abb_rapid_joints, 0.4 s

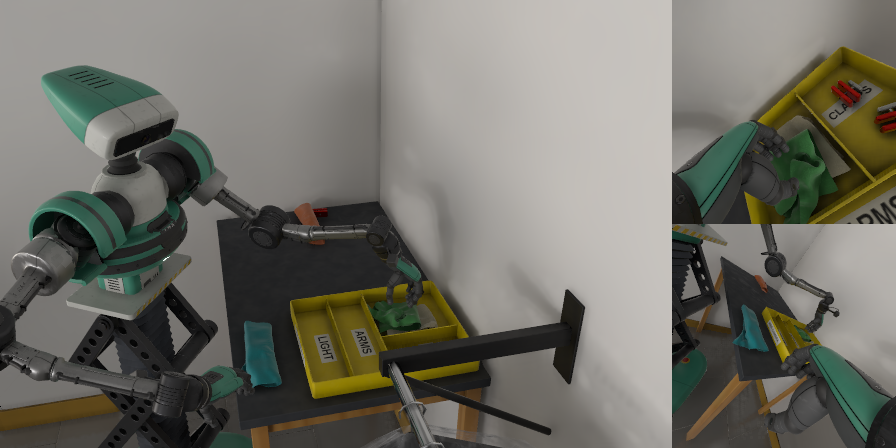R joints 52 85 -68 102 139 -60 -89, 381 -295 145, 3 26 -97, 14 96 26, 68, tips 15 5 125, 21 88 125, 4 89 126, -13 89 122, -27 89 109. L joints 46 12 -15 64 6 -84 34, 621 252 80, -20 -10 -97, -87 -44 23, 40, tips 15 -20 124, 21 -74 125, 4 -75 125, -13 -75 121, -27 -78 109. Torso joints 346. Base. Camera 923 -1144 1069, -29 84 -47, 95 31 -3
T_ROB_R: MoveAbsJ [52.0,85.4,-68.0,101.9,138.8,-60.2,-88.5], vmax, fine, tool0;
T_ROB_R: g_MoveTo 68.3;
T_ROB_R: Set_thumb [14.6,5.0,124.5];
T_ROB_R: Set_index [20.9,87.9,125.5];
T_ROB_R: Set_middle [4.2,88.7,125.9];
T_ROB_R: Set_ring [-12.6,88.9,121.6];
T_ROB_R: Set_little [-27.3,88.9,109.3];
T_ROB_L: MoveAbsJ [45.6,12.0,-15.0,63.7,6.0,-84.4,33.9], vmax, fine, tool0;
T_ROB_L: g_MoveTo 39.9;
T_ROB_L: Set_thumb [15.0,-19.8,124.3];
T_ROB_L: Set_index [20.6,-74.4,125.5];
T_ROB_L: Set_middle [3.7,-74.9,125.1];
T_ROB_L: Set_ring [-12.5,-75.2,121.4];
T_ROB_L: Set_little [-27.4,-77.6,108.8];
Set_torso [345.6];
Set_base [0.0,0.0,0.0];

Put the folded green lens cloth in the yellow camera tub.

T_ROB_R: g_MoveTo 68.4;
T_ROB_R: Set_thumb [14.7,4.9,124.5];
T_ROB_R: Set_index [20.9,88.1,125.5];
T_ROB_R: Set_middle [4.2,88.9,125.9];
T_ROB_R: Set_ring [-12.6,88.2,121.6];
T_ROB_R: Set_little [-27.6,90.7,109.2];
T_ROB_L: MoveAbsJ [46.8,11.7,-14.7,61.3,6.4,-84.9,33.9], vmax, fine, tool0;
T_ROB_L: g_MoveTo 39.7;
T_ROB_L: Set_thumb [15.2,-19.5,124.3];
T_ROB_L: Set_index [20.9,-74.7,125.5];
T_ROB_L: Set_middle [3.6,-75.2,125.1];
T_ROB_L: Set_ring [-12.5,-74.7,121.4];
T_ROB_L: Set_little [-27.4,-77.4,108.8];
